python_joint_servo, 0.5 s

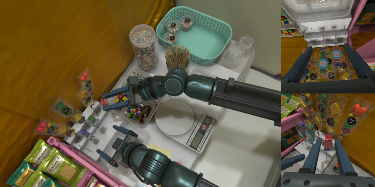R joints -13 145 145 39 -33 137, 900 111 198, 74 53 -42, 57 -82 -2, 33. L joints 3 90 120 4 -40 -5, 842 207 147, 77 0 -64, 0 100 0, 80. Torso joints 61. Camera 604 232 843, 31 -28 -91, -84 -53 -12
right.servo_j([-0.228, 0.145, 0.145, 0.686, -0.576, 2.392])
right.gripper.move(0.033)
left.servo_j([0.059, 0.090, 0.120, 0.067, -0.692, -0.092])
left.gripper.move(0.080)
torso.move(0.061)

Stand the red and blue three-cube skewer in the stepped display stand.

right.servo_j([-0.228, 0.145, 0.145, 0.687, -0.576, 2.391])
right.gripper.move(0.028)
left.servo_j([0.058, 0.090, 0.120, 0.066, -0.692, -0.090])
torso.move(0.053)
